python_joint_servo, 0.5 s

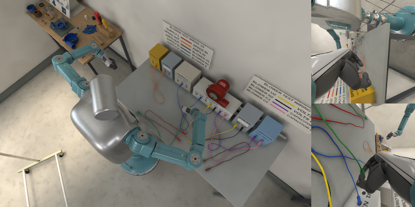R joints 55 64 -65 101 108 -45 -104, 491 -249 81, 57 14 -81, -29 96 -4, 3, tips 18 34 106, 18 58 108, 7 45 63. L joints 59 94 -75 93 148 -66 -153, 381 432 139, 58 -28 -77, 43 90 0, 13, tips 17 -27 107, 17 -67 108, 7 -44 74. Torso joints 353. Base. Camera 26 -528 1358, 23 35 -91, 68 -72 -11
right.servo_j([0.966, 1.125, -1.139, 1.755, 1.879, -0.781, -1.811])
right.gripper.move(0.003)
right.move_thumb(0.018, 0.034, 0.106)
right.move_index(0.018, 0.058, 0.108)
right.move_middle(0.007, 0.045, 0.063)
left.servo_j([1.036, 1.642, -1.303, 1.628, 2.587, -1.160, -2.666])
left.gripper.move(0.013)
left.move_thumb(0.017, -0.027, 0.107)
left.move_index(0.017, -0.067, 0.108)
left.move_middle(0.007, -0.044, 0.074)
torso.move(0.353)
base.move(0.000, 0.000, 0.000)

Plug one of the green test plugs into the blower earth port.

right.servo_j([1.028, 0.966, -1.165, 1.399, 1.854, -0.730, -1.777])
right.gripper.move(0.000)
right.move_thumb(0.019, 0.047, 0.100)
right.move_index(0.021, 0.046, 0.100)
right.move_middle(0.007, 0.045, 0.062)
left.servo_j([1.036, 1.644, -1.302, 1.631, 2.586, -1.160, -2.664])
